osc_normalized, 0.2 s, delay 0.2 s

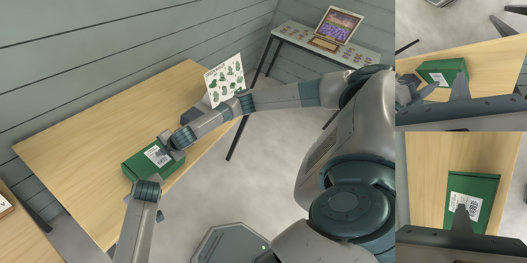R 631 25 107, 50 -5 -86, -86 11 -50, 0. L 549 207 148, 39 -35 -85, 24 93 -27, 0. Base. Camera 253 479 910, 29 -62 -73, -82 -55 14

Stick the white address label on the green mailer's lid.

[-0.022, 0.002, -0.127, 0.000, 0.000, 0.000, 1.00, -0.003, 0.000, 0.002, 0.000, 0.000, 0.000, 1.00, 0.000, 0.000, 0.000]
